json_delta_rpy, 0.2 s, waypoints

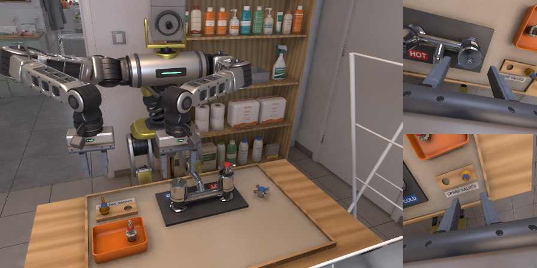R 430 -301 995, 0 0 -100, -10 -100 0, 36. L 490 -87 989, 0 0 -100, -2 -100 0, 68. Base. Camera 1138 -274 1437, -84 33 -44, 35 94 2

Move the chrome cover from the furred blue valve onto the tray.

{"right": {"position": {"x": 0.2, "y": -0.1, "z": -0.2}}, "left": {"position": {"x": 0.0, "y": 0.0, "z": -5.0}}, "base": {"forward": -0.2, "left": 0.0, "turn_left": 0.0}}
